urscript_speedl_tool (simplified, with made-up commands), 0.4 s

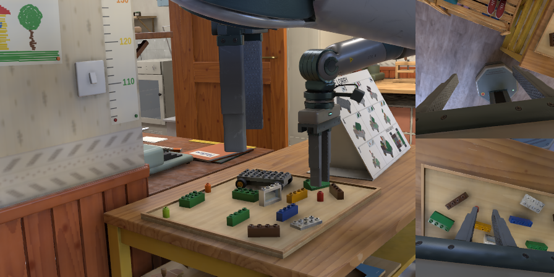R 243 340 1146, 0 100 0, -59 0 -81, 34. L 42 122 638, 0 100 0, 24 0 97, 128. Base. Camera 1212, -1 20 98, 100 5 0

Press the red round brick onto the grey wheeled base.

right: speedl(in_tool([-0.005, -0.017, -0.014, 0.00, 0.00, 0.00]), a=5)
right: rq_move(187)
left: speedl(in_tool([0.000, 0.000, 0.000, 0.00, 0.00, 0.00]), a=5)
left: rq_move(0)
set_base([0.000, 0.000, 0.000])
